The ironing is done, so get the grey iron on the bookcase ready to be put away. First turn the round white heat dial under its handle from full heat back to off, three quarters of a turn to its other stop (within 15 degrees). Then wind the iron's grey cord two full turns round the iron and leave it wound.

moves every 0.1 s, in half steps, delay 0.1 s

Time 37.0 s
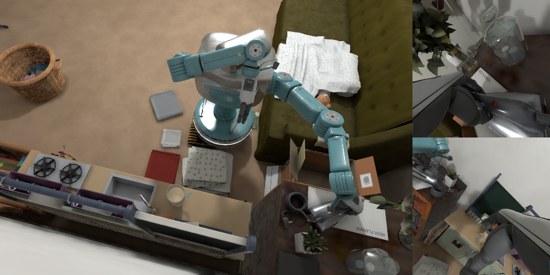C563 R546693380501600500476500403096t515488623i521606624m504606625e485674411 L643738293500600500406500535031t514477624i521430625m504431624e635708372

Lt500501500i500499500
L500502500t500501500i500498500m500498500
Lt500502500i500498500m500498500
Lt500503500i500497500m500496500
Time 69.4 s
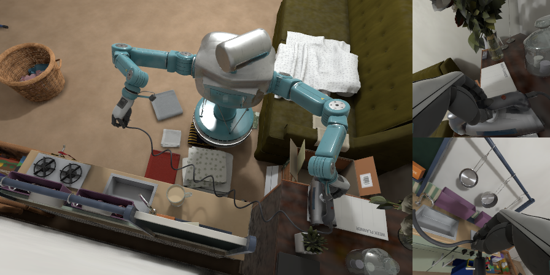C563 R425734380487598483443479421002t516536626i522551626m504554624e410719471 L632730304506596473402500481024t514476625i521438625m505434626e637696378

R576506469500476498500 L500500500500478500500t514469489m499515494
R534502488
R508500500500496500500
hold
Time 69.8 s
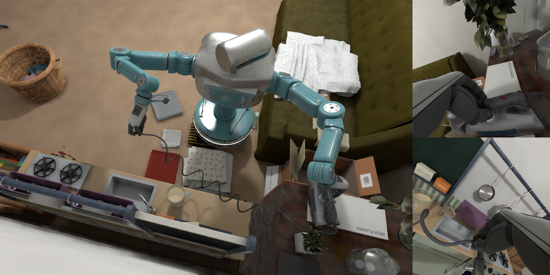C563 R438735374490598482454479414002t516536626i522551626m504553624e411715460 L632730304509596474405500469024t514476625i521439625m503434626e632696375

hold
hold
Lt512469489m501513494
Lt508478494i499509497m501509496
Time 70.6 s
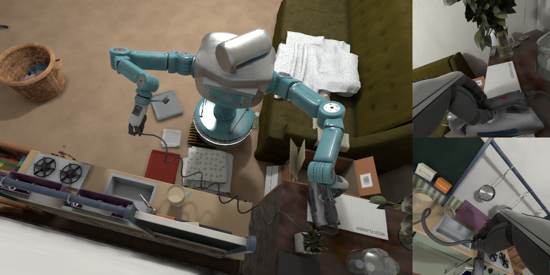C563 R438735375490598482455479413002t516536626i522551626m504553624e411715461 L632730304509596474405500469028t515478625i521437625m503434626e632696375

Lt501501500i500497500m500498500
Lt501503499i500493500m500493499
Lt501508499i500488501m501489499
Lt501513499i500484501m501486499
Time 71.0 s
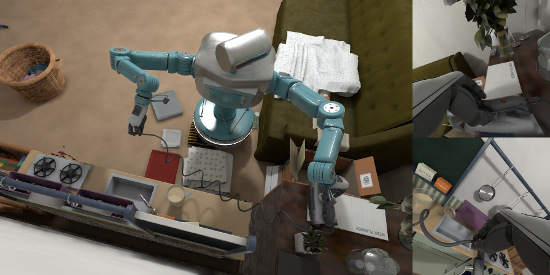C563 R438735375490598482455479413002t516536626i522551626m504553624e411715461 L632730304509596474405500468036t515481625i521432625m503428626e632696375

Lt500514500i500482501m501485500
Lt500514500i500482500m501484500
hold
hold
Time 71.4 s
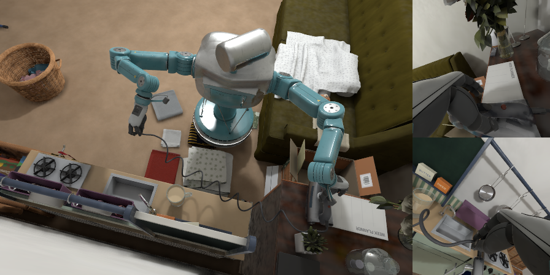C563 R438735375490598482455479413002t516536626i522551626m504553624e411715461 L632730304509596474405500468074t516498624i521410626m504409626e632696375

hold
Li500499500
hold
hold
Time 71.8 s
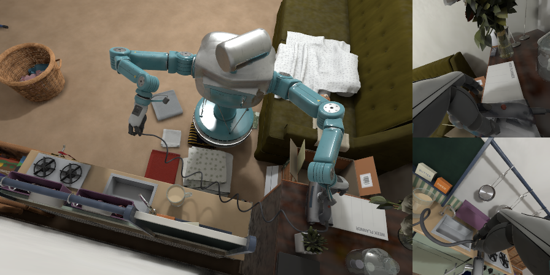C563 R438735375490598482455479413002t516536626i522551626m504553624e411715460 L632730304509596474405500468080t516501624i521406626m504406626e632696375

hold
L500496500500504500500
L502484500500526500500
L504472500500548502500
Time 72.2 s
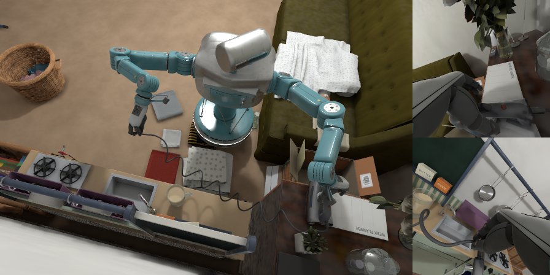C563 R438736374490598482455479413002t516536626i522551626m504553624e411715460 L632730304508596474404500472080t516501624i521406626m504406625e632696375

L504462502502558502500
L502460500504564500500
R500500500 L502468498508582498500
L504482496514600496500
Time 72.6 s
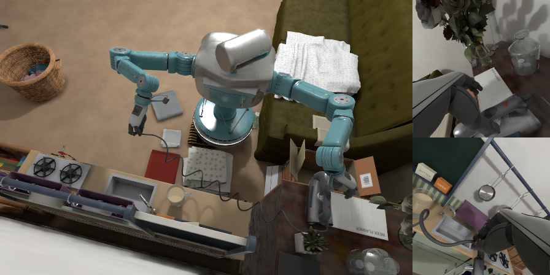C563 R438736375490598482455479413002t516536626i522551626m504553624e411715461 L632722304496597475401500517080t516501624i521406626m504406625e642694382

L502492496516608490500
R500500500 L500498496518608484500e540524524
L498500498516608478500
L498502498512608476500
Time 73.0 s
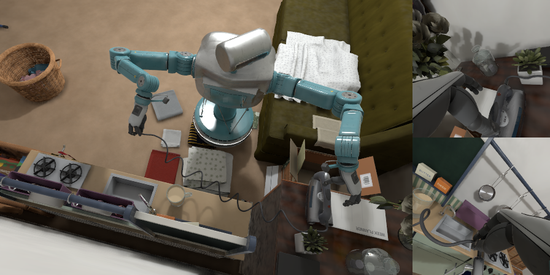C563 R438735375490598482455479413002t516536626i522551626m504553624e411715461 L632720304492599494442500582080t516501624i521406626m504406625e652697389

L496502498508608472500
L496502500502608470500
L498504502496608472500e512522502
L500502504492608476500
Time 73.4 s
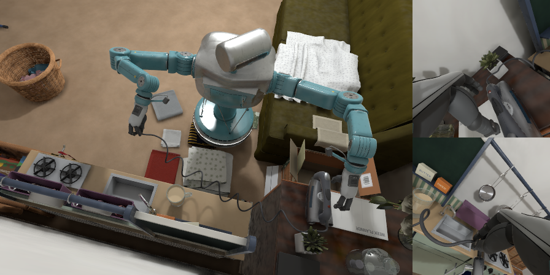C563 R438736375490598482455479413002t516536626i522551626m504553624e411715461 L632721304510599498518500598080t516501624i521406626m504406625e656700391

L500502504490610482500
L502502506488610486500
L504508504490608492500
L502516502492602496500
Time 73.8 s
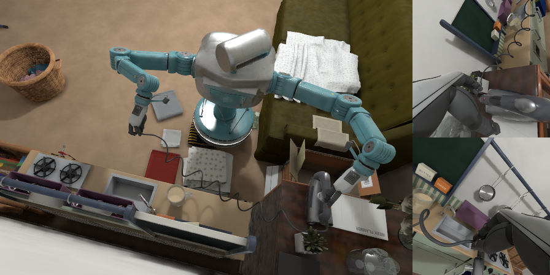C563 R438735375490598482455479413002t516536626i522551626m504553624e411715460 L632721305514597479583500555080t516501624i521406626m504406625e656703390

L500530500496576498500
L500542500498544500500
L502540500500518500500
L502532502
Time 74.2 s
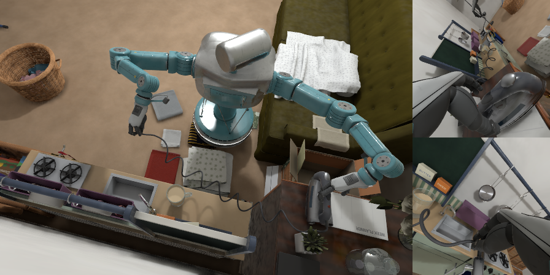C563 R438735375490598482455479413002t516536626i522551626m504553624e411715460 L632728304503596473599500511080t516501624i521406626m504406625e649704382

L500518502
hold
hold
hold
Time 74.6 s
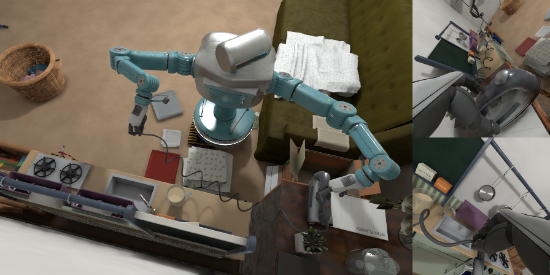C563 R438735375490598482455479413002t516536626i522551626m504553624e411715460 L632731305503596473599500510080t516501624i521406626m504406625e650707383

L490498502
L480500504
L482500504
hold
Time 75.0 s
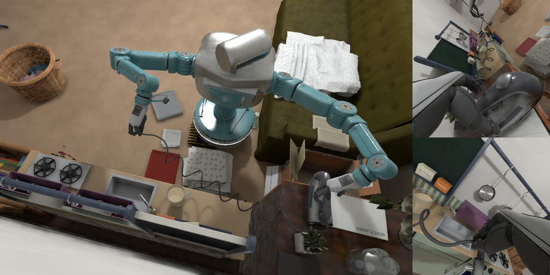C563 R438735375490598482455479413002t516536626i522551626m504553624e411715460 L630731305503596473599500510080t516501624i521406626m504406625e651707383

hold
hold
Lt507484501i500512501m500513500
Lt505477501i501514501m499510501
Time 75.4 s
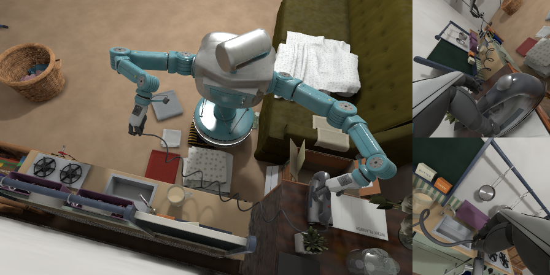C563 R438735375490598482455479413002t516536626i522551626m504553624e411715460 L629731305503596473599500510079t516501624i521406626m504406626e651707383

Lt502478501i503515501m499513499
Lt501479499i502514499m499513498
Lt501480498i500514498m500513497
Lt502480496i499514497m500511498
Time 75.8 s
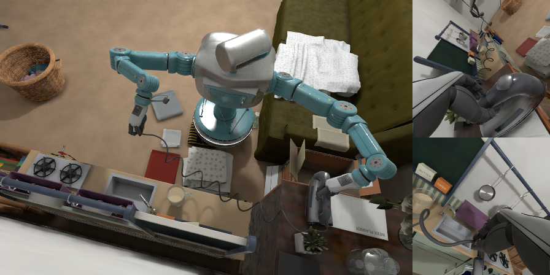C563 R438735375490598482455479413002t516536626i522551626m504553624e411715460 L629731305503596473599500510034t520474625i523426626m503424624e651707383

Lt502479495i499513497m501511498
Lt502479494i499513496
L500500500500500500500i499513496
Lt502479494
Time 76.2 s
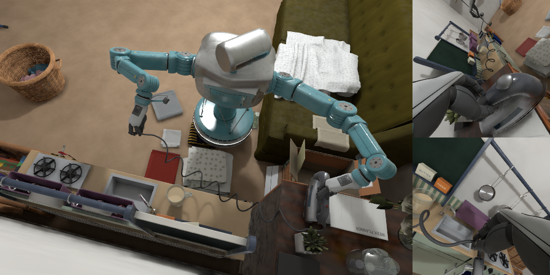C563 R438735375490598482455479413002t516536626i522551626m504553624e411715460 L629731305503596473600500510026t520470626i523431625m504427624e651707383

Lt503479494
hold
L502500500
R476508514500508500500 L502500500500496500500
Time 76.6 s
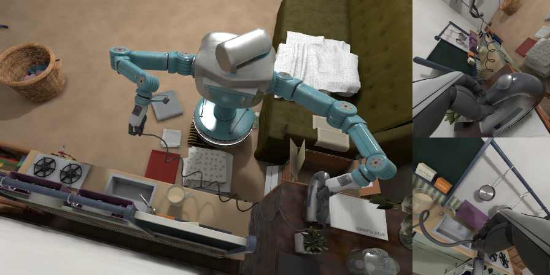C563 R438735375490598482455479413002t516536626i522551626m504553624e411715460 L629731305503596473600500510026t520470626i523432625m504427624e651707383

R399538555498532500500 L500500500500482500500
R329566596498554502500 L500500500500466500500
R301584626494562506500e520564658 L502500498502446500500e538510530
R308590646492564510500e542564659 L504500496502434502500
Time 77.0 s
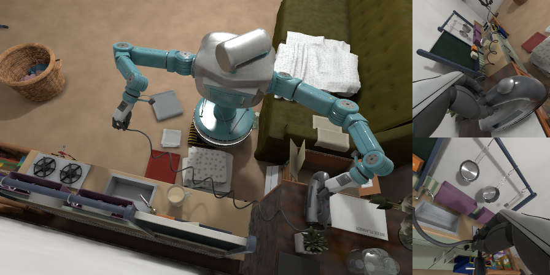C563 R413745388485597484433478429002t516536626i522551626m504553624e410722476 L629731305508596474597500526027t518471626i524432625m505426625e654707386

R324598672494564512500e564556651 L506498496504428504500t509478494
R342606686494562512500e578544637 L508498496506428506500t513478494
R360614688496556514500e581538611 L508498496508428508500t514478494
R384602673496548516500 L508498496508428510500t513478493
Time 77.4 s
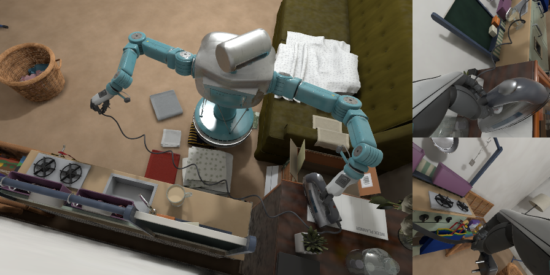C563 R375767425471595488411469467002t516535626i522551626m504553624e423734508 L631731305516597483572500570028t519472627i524433625m505426625e659708392

R414562635498536516500 L508498494508426512500
R445520589500524512500 L508498494508426514500m500508498e494494496
R474500540 L506498496506426516500
R496498502 L504498498504428518500
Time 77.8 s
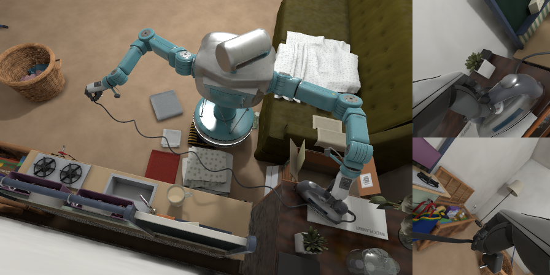C563 R358778450461592495409460488002t516535626i522551626m504554624e434738520 L632731304513599497528500596026t525472626i524432625m505429624e659706392

R512498480502496500500 L504496500500428520500
R522498466502492498500 L504496500498428520500
R526498460500490494500 L504496500496426520500
R529498456500490494500 L502496500494426520500
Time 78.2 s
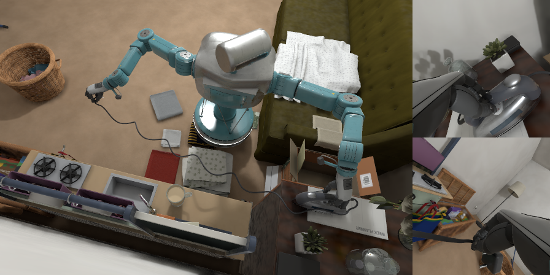C563 R361778445462592494409461485002t516535626i522551626m504554624e433738520 L632731304500600500477500597027t527472626i524432625m505429624e658704392

R531496452502488494500 L502494502492428518500e488494490
R535498446502486494500 L502494502490428516500
R537498442502484494500 L502494504488428516500
R539498440502484494500e478500478 L500494504488428512500
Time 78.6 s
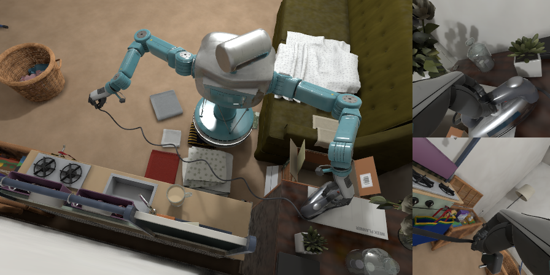C563 R368778435466594492409465476002t516535626i522551626m504554624e429737516 L632731304490599490431500573027t527472626i524432625m505429624e656702390

R541498438502482494500 L500494504488428510500
R545498433500480494500 L498494502488428508500
R555496419502476496500 L500496502490426504500
R573482399502468494500 L498498502492426502500
